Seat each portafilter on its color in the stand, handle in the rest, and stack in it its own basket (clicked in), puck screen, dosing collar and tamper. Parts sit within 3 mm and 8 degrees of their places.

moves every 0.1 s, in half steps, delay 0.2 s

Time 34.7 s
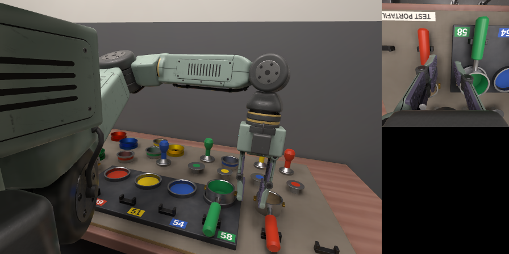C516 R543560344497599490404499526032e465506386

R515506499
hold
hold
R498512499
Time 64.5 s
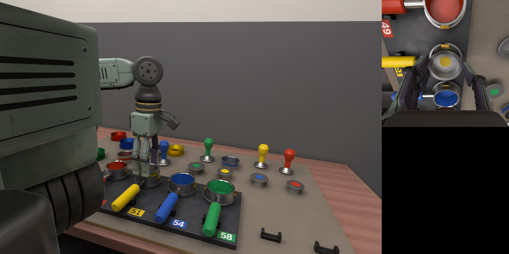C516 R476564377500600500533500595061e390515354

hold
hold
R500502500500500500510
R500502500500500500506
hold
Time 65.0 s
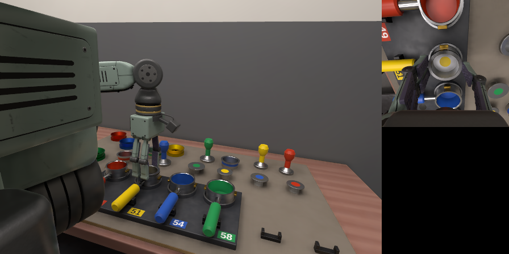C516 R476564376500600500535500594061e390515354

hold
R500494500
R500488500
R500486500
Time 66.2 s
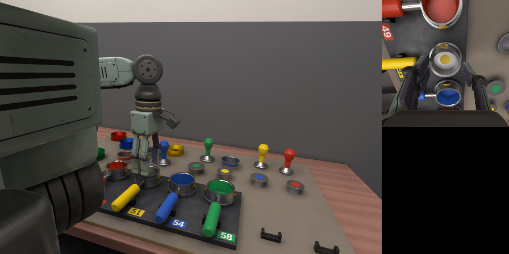C516 R476562376500600500535500594053e390514354

R500512500
R500522500
R500526500
R500530500
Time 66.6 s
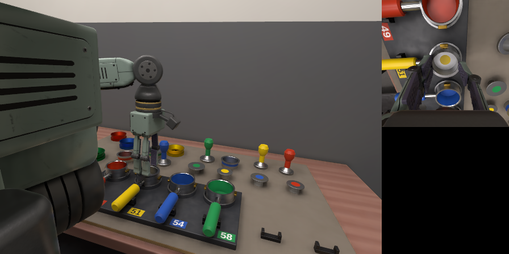C516 R476563377500600500535500594050e390515354

R500532500
hold
hold
R500518500
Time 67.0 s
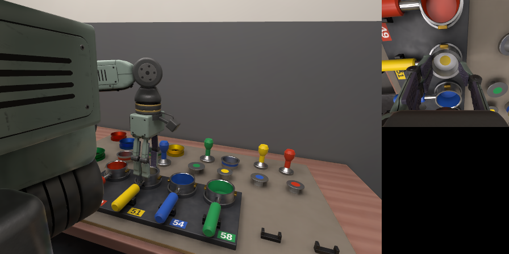C516 R476563376500600500535500594051e390515354

R500506500
R500500500500500500503
R499494502
R491488514
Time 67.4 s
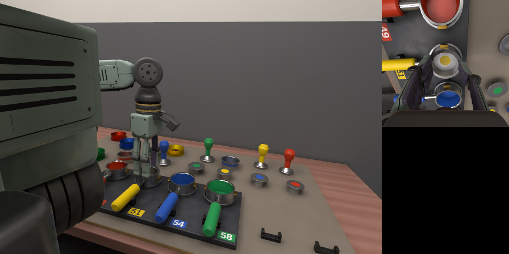C516 R476563377500600500535500594050e390515354

R480484529500500500518
R464486551
R450490568e486480472
R442496578e488478473
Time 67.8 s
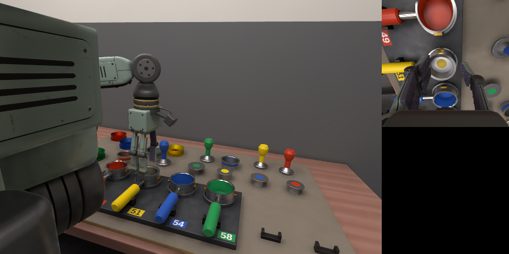C516 R472560383500600500535500594063e389515352

R442498580e494496487
R440500583
R440502583
R444508578502502501500
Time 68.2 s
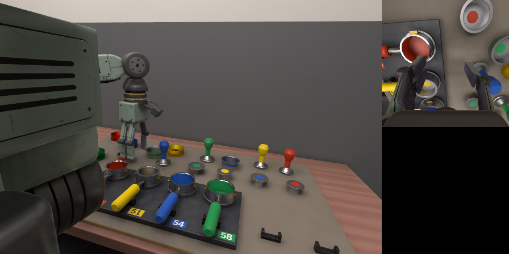C516 R459560400500600499535500594071e387514349

R449516571
R464524551
R482526530
R493518515
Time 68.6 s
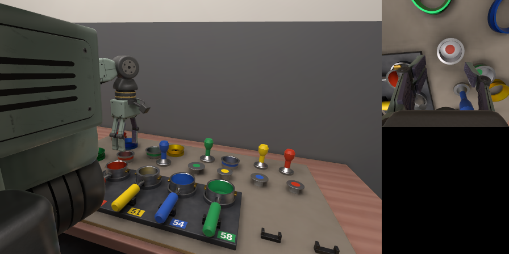C516 R449563414500600499535500593071e387517351

hold
R500500500
hold
R500502500
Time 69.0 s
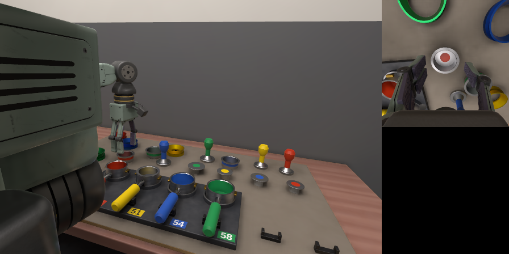C516 R448565416500600500536500593071e387519351

R500512500
R500522500
R500524500
R500522500
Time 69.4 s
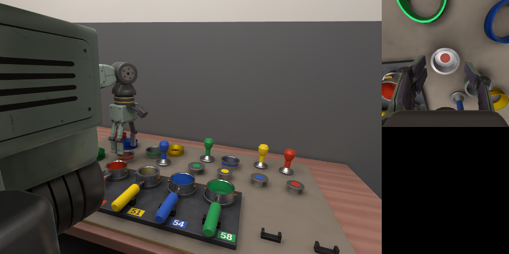C516 R448567416500600500535500593071e387520351

R500516500
R498508499
hold
R500500500
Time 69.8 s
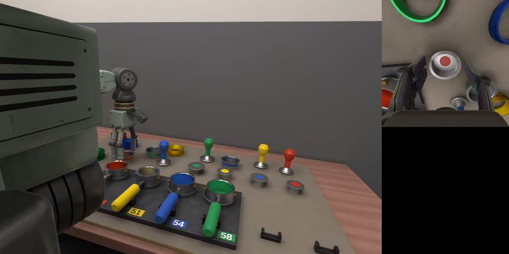C516 R447571416500600500536500593071e386521351

R502500501500500500483
hold
hold
hold
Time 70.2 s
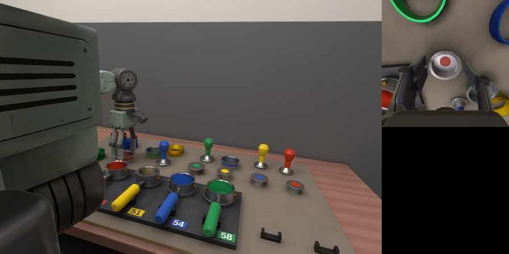C516 R448571416500600500536500593063e386521351

hold
hold
R498496499500500500494
R499478497
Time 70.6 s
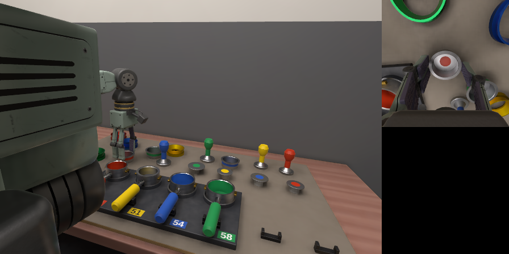C516 R448571416500600500535500593059e386521351

R500456494
R504432476
R506422456e498440470
R510436427e490432448
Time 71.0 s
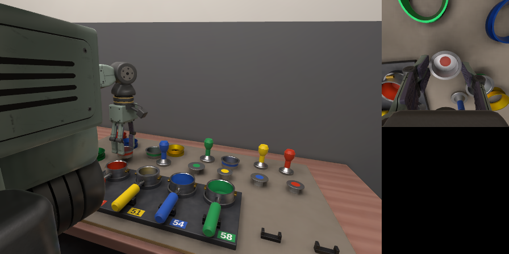C516 R448562414500600500535500593059e386517350

R512460407e480454439
R513486399
R512502401
R510510421
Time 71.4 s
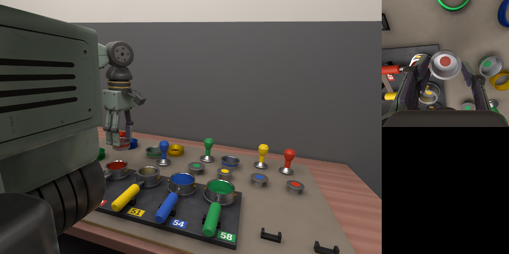C516 R450552396500600501536499593059e383507337

R507514448
R504516474
R503516492
R500510500
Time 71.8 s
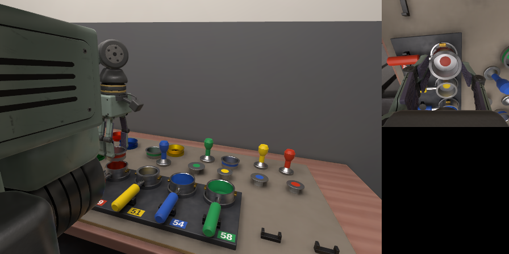C516 R452555383500600501536500593059e380508331

hold
hold
hold
R502508501500508500500
R502514501500516500500
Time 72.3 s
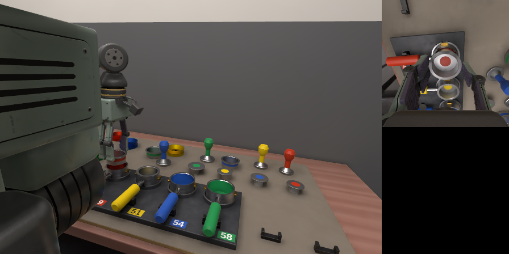C516 R452556383500600500535500594059e379509331

R502516501500526500500
R500512500500534500500
R500514500500538500500
R500518500500536500500
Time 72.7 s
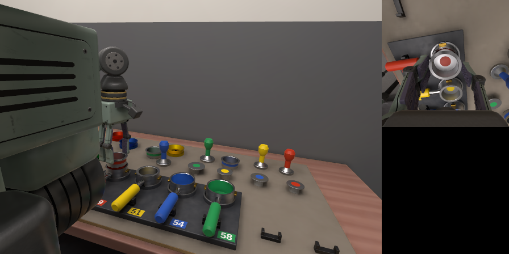C516 R452559383500600500549500587059e379513333

R500522500500530500500
R500522500500522500500
R500514500
hold
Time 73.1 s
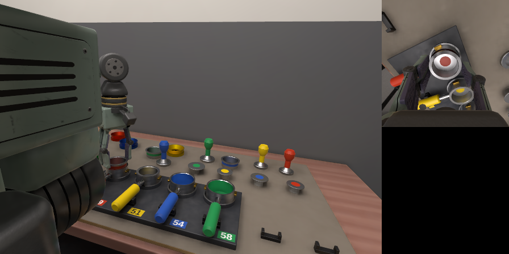C516 R452563383500600500569500572059e378518334

hold
R500502500500500500510
R500502500500500500505
hold
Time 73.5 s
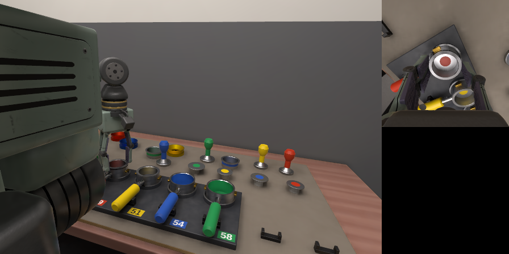C516 R452564383500600500571500571060e378518334

hold
R500496500
R500488500
R500486500
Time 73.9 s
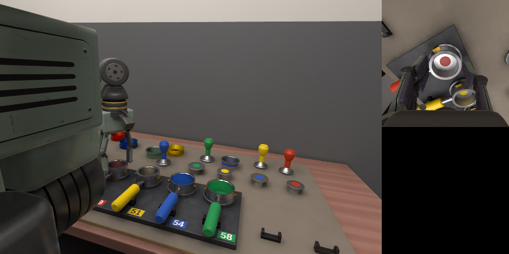C516 R452564383500600500571500571065e378518334

R500490500
R500494500
hold
hold
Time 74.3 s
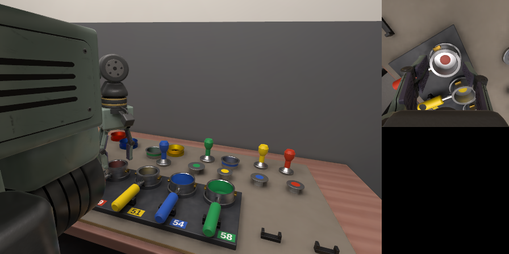C516 R452562383500600500571500571065e378517334

R498500499500500500482
hold
R500500500
hold
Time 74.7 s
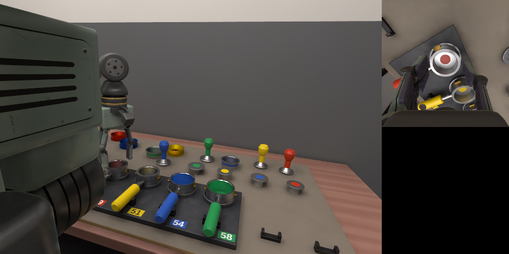C516 R452562383500600500571500571061e378517334

hold
hold
R500502500
R500512500
R500522500
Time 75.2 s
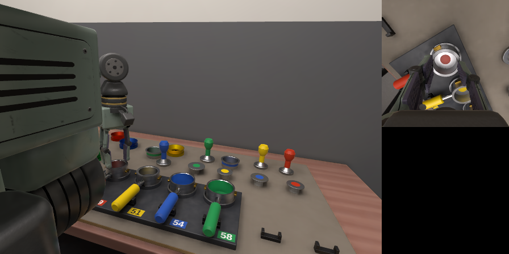C516 R452562383500600500571500571047e378517334

R500524500
R500532500
R500532500
hold
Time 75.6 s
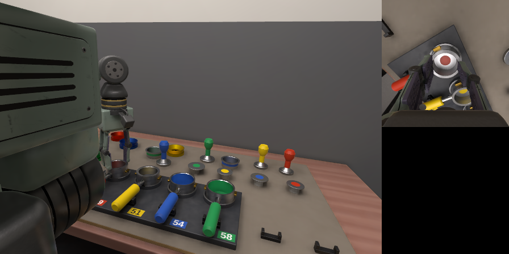C516 R452563383500600501571500571047e378518334

hold
R500518500
R500506500500502500503
R500500500
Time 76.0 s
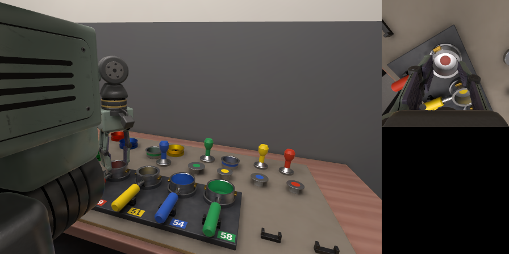C516 R452563383500600500571500571047e378518334

R501494503500500500500
R506488515500496500500
R514482532500492500529
R525486559500488500500
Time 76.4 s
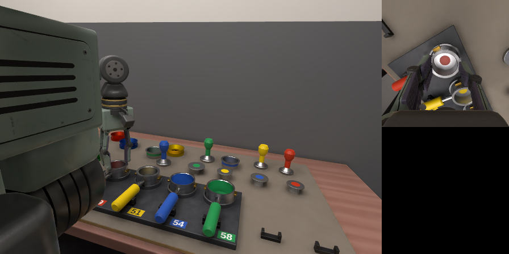C516 R452562385500600500570500571051e379517335

R534490581500484500500
R538494593500480500500
R539498597502480501500
R538500595503480499500
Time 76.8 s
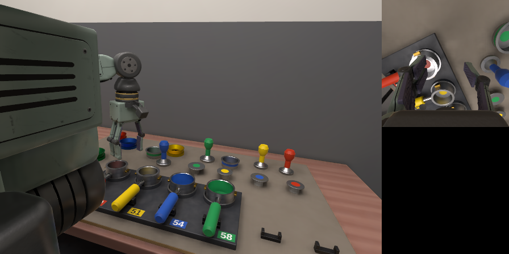C516 R459560400500600499562501579078e387513349

R539502597503480499500
R538510595502480501500
R535518584502482501500
R526524559503486499500
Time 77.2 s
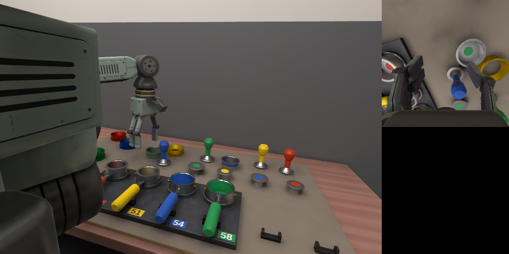C516 R467560421500600499549501587080e399512363

R515526537503492499500
R505518516
hold
R500502500502500501500
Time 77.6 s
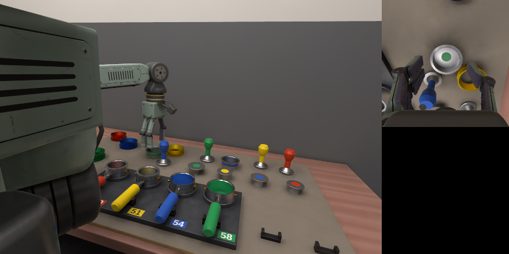C516 R471565430500600499543501590080e405514369

hold
R500502500
R498510499
R498522499
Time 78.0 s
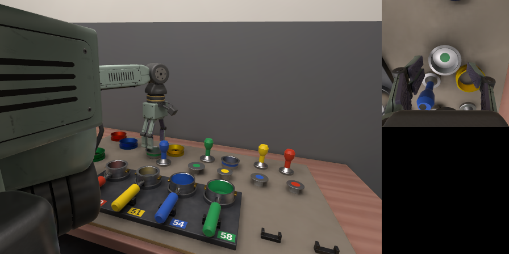C516 R471565430500600500543500590080e405514369

R498526499
R500524500
R500516500
R500508500
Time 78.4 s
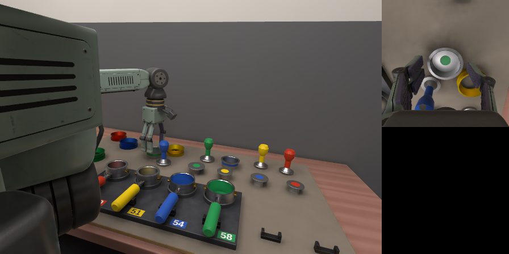C516 R471570430500600500543500590080e404516369

hold
hold
R500500500500500500483
hold
hold
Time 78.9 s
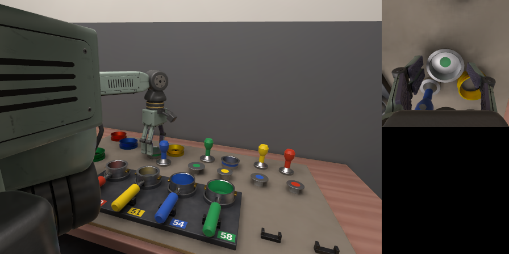C516 R471571430500600500543500590080e404517369

hold
hold
hold
R500488500500500500494
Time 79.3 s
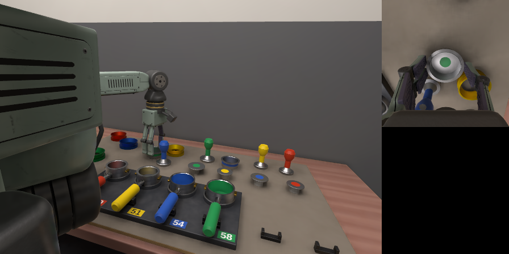C516 R471571430500600500543500590069e404517369

R500470500
R500442500
R502416501
R506412494
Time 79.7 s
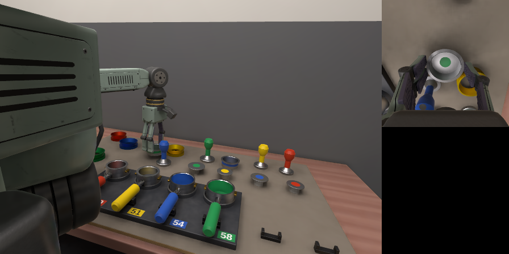C516 R471565430500600500543500590068e405514369

R515424480
R530448460
R550474439
R561494425
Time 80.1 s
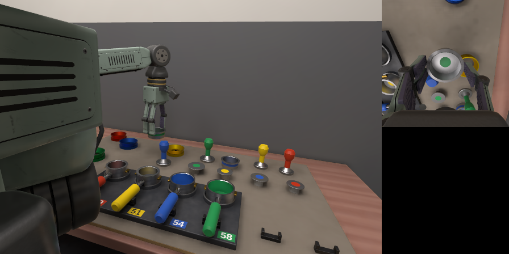C516 R474548425500600501543500590068e407505367

R565500419e508480496
R565502419
R568500415
R565500419
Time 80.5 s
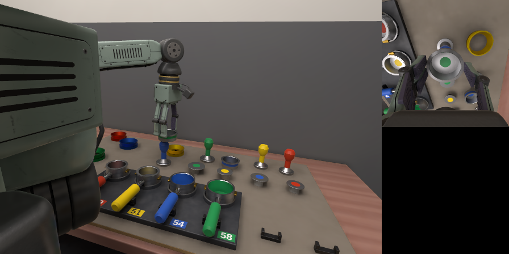C516 R488548408500600501543499590068e409501367

R566502417
R568500415e535508529
R568500417e542512533
R565502419e547500529
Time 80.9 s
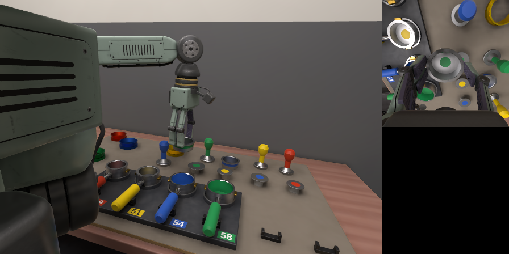C516 R502548390500600501543499590068e415499370

R565502419e556506534
R565506419e563508534
R564518422
R550526439e554502522
